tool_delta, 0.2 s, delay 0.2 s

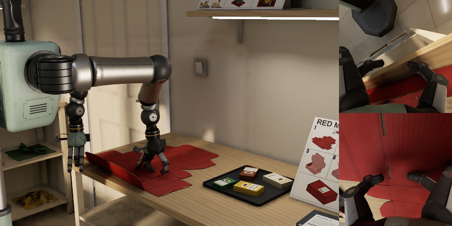R -68 675 1744, 10 99 -10, -64 14 75, 48, tips 0 -34 129, 23 108 123, 0 32 131, -23 108 123. L -400 656 1812, 0 100 -7, -7 7 100, 48, tips 0 34 129, 23 -101 131, 0 -31 130, -23 -100 131. Base. Camera 685, -1 24 97, 100 3 0

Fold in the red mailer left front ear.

R504498507506501498500t500500500i500496503m500500500r500499499 L495507501500500501499t500500501i500497497m500500500r500497497 B500500500
